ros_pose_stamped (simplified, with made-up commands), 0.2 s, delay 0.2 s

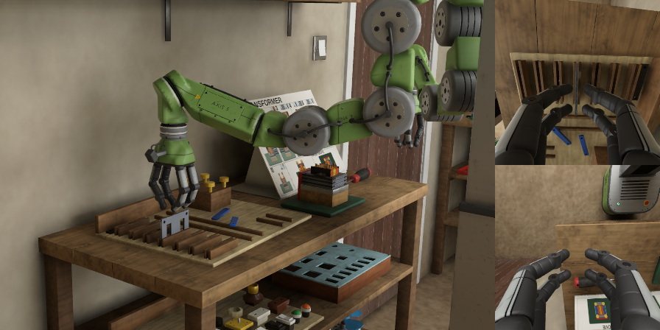R 332 -504 135, 0 0 -100, 0 100 0, 22, tips 18 -19 147, 18 19 147, -18 19 147, -18 -19 146. L 505 367 99, 0 0 -100, 100 7 0, 14, tips 19 15 147, 18 -15 147, -18 -15 147, -18 15 147. Base. Camera -523 1484 536, 58 -78 -22, -80 -60 2
right_pose: {position: {x: 0.3322, y: -0.5035, z: 0.1352}, orientation: {x: -0.001, y: -1.000, z: 0.001, w: 0.001}}
right_gripper: {position: 0.0223}
right_thumb: {thumb_x: 0.0183, thumb_y: -0.0191, thumb_z: 0.1467}
right_index: {index_x: 0.0184, index_y: 0.0192, index_z: 0.1465}
right_middle: {middle_x: -0.0184, middle_y: 0.0190, middle_z: 0.1469}
right_ring: {ring_x: -0.0184, ring_y: -0.0188, ring_z: 0.1464}
left_pose: {position: {x: 0.5049, y: 0.3665, z: 0.0988}, orientation: {x: -0.681, y: -0.733, z: 0.002, w: 0.001}}
left_gripper: {position: 0.0144}
left_thumb: {thumb_x: 0.0186, thumb_y: 0.0154, thumb_z: 0.1465}
left_index: {index_x: 0.0184, index_y: -0.0150, index_z: 0.1468}
left_middle: {middle_x: -0.0184, middle_y: -0.0153, middle_z: 0.1468}
left_ring: {ring_x: -0.0184, ring_y: 0.0154, ring_z: 0.1469}
base: {forward: 0.0000, left: 0.0000, turn_left: 0.000}

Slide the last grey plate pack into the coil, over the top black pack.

right_pose: {position: {x: 0.3320, y: -0.5035, z: 0.1353}, orientation: {x: -0.001, y: -1.000, z: 0.001, w: 0.001}}
right_gripper: {position: 0.0226}
right_thumb: {thumb_x: 0.0183, thumb_y: -0.0199, thumb_z: 0.1463}
right_index: {index_x: 0.0184, index_y: 0.0195, index_z: 0.1466}
right_middle: {middle_x: -0.0184, middle_y: 0.0191, middle_z: 0.1466}
right_ring: {ring_x: -0.0184, ring_y: -0.0189, ring_z: 0.1470}
left_pose: {position: {x: 0.5050, y: 0.3658, z: 0.0797}, orientation: {x: -0.681, y: -0.732, z: 0.002, w: 0.001}}
left_gripper: {position: 0.0145}
left_index: {index_x: 0.0184, index_y: -0.0156, index_z: 0.1467}
left_middle: {middle_x: -0.0184, middle_y: -0.0157, middle_z: 0.1468}
left_ring: {ring_x: -0.0184, ring_y: 0.0158, ring_z: 0.1470}
base: {forward: 0.0000, left: 0.0001, turn_left: 0.000}
